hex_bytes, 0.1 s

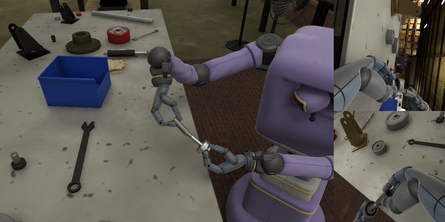R 23 505 604, 68 52 -51, -72 60 -34, 9, tips 16 26 105, 26 51 106, 7 51 106. L 127 577 548, -75 -53 39, 66 -55 51, 10, tips 17 -28 105, 26 -54 106, 7 -54 106. Camera 1612, 0 61 79, 100 0 0

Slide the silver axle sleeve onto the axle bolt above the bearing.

7F6819809863856813FF9800800800800800800800800800800800800800800800FFF800800800800800800800800800
